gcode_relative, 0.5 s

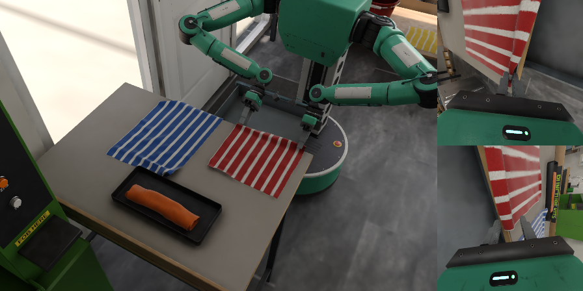R 563 -48 817, 81 9 -57, 57 7 82, 44. L 540 205 823, 64 7 -77, -76 -8 -64, 9. Base. Camera 1532 536 1941, -54 -39 -75, -59 81 0

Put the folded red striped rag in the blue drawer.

T1 G91 G1 X5.0 Y0.2 Z1.5
T2 G91 G1 X0.0 Y0.0 Z0.0 A0.0 B0.0 C0.0 S0.0
